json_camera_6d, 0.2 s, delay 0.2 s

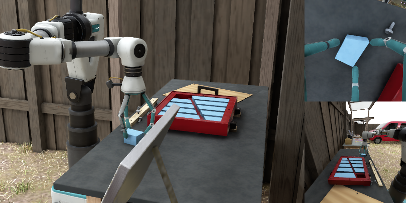R -66 105 1291, -1 96 29, 55 -24 80, 74, tips 0 -44 199, 37 22 199, -38 22 199. Base. Camera 521, 0 -96 -30
{"arm": {"position": [-0.066, 0.105, 1.291], "rotation": [-0.835, -0.166, 0.525, 0.550, -0.241, 0.799], "gripper": 0.074, "thumb": [0.000, -0.044, 0.199], "index": [0.037, 0.022, 0.199], "middle": [-0.038, 0.022, 0.199]}, "base": [0.000, 0.000, 0.000]}

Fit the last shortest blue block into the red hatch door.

{"arm": {"position": [-0.066, 0.106, 1.292], "rotation": [-0.835, -0.164, 0.525, 0.550, -0.241, 0.799], "gripper": 0.065, "thumb": [0.000, -0.038, 0.199], "index": [0.033, 0.020, 0.199], "middle": [-0.034, 0.020, 0.199]}, "base": [0.000, 0.000, 0.000]}
